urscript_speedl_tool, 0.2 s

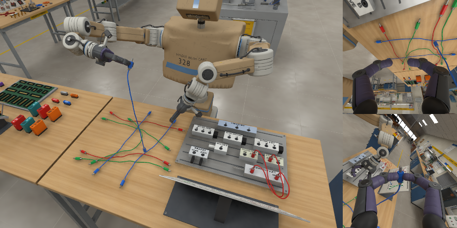R -156 376 676, 92 20 -34, -15 -62 -77, 7, tips 0 -10 130, 0 13 130. L -7 695 732, -38 89 26, -55 0 -83, 30, tips 0 24 130, 0 -23 130. Base. Camera 871, -3 68 73, 100 4 0

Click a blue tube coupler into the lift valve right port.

speedl(in_tool([0.167, -0.054, 0.025, 0.30, 0.25, -0.08]), a=5) # right
rq_move(255) # right
set_thumb([0.000, 0.000, 0.000]) # right
set_index([0.000, 0.000, 0.000]) # right
speedl(in_tool([-0.002, 0.000, 0.001, 0.00, 0.00, 0.00]), a=5) # left
rq_move(193) # left
set_thumb([0.000, 0.000, 0.000]) # left
set_index([0.000, 0.000, 0.000]) # left
set_base([0.000, 0.000, 0.00])
